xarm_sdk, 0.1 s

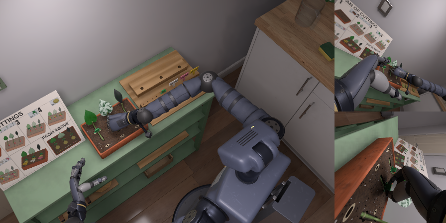R 684 52 71, 71 -17 -68, 25 97 2, 7, tips 14 31 124, 15 62 126, 6 45 63, -10 43 56, -22 42 51. L 515 303 255, 1 -98 -19, -100 -2 5, 96, tips 15 12 123, 21 -106 124, 4 -106 125, -13 -107 122, -28 -104 102. Base. Camera 56 451 1480, 29 -38 -88, -78 -63 2
right.set_servo_cartesian([683.8, 51.8, 71.1, 178.2, 46.8, 164.1])
right.set_gripper_position(64)
right.move_thumb(14.0, 31.0, 123.8)
right.move_index(15.3, 61.7, 125.7)
right.move_middle(6.4, 44.8, 62.6)
right.move_ring(-10.3, 42.6, 56.1)
right.move_little(-22.0, 41.7, 51.2)
left.set_servo_cartesian([515.0, 302.8, 254.7, 163.7, -78.8, -72.9])
left.set_gripper_position(850)
left.move_thumb(15.0, 12.0, 123.1)
left.move_index(21.1, -105.7, 124.2)
left.move_middle(4.0, -106.2, 125.3)
left.move_ring(-12.6, -106.9, 121.5)
left.move_little(-28.1, -104.4, 102.2)
base.move(0.0, 0.0, 0.0)

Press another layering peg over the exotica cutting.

right.set_servo_cartesian([684.3, 50.9, 69.9, 178.6, 46.5, 164.3])
right.set_gripper_position(0)
right.move_thumb(20.0, 49.0, 118.8)
right.move_index(18.3, 42.7, 119.7)
right.move_middle(6.3, 44.8, 62.6)
right.move_ring(-10.4, 42.8, 56.1)
right.move_little(-21.3, 40.9, 51.8)
left.set_servo_cartesian([516.0, 302.7, 254.4, 163.5, -78.8, -72.7])
